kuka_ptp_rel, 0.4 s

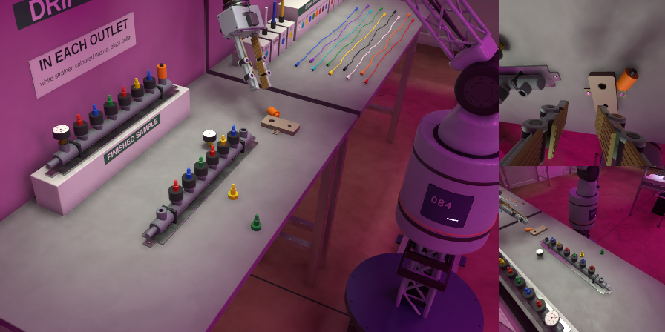R joints 97 46 94 16 77 0, 49 -651 142, 34 53 -77, -93 32 -18, 43. Torso joints 132. Base. Camera 1437 -3 919, -73 -35 -59, -46 89 4

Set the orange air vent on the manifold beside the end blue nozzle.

PTP_REL {A1 4.99, A2 6.03, A3 -4.75, A4 -1.70, A5 4.23, A6 10.12}
